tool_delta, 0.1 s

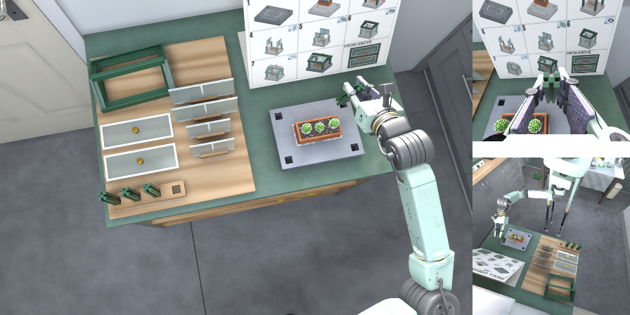R 301 862 371, -21 57 79, 98 9 20, 19. Base. Camera 1035, 1 98 22, 100 -1 0

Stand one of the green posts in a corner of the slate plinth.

R483521519500501500491 B500500500
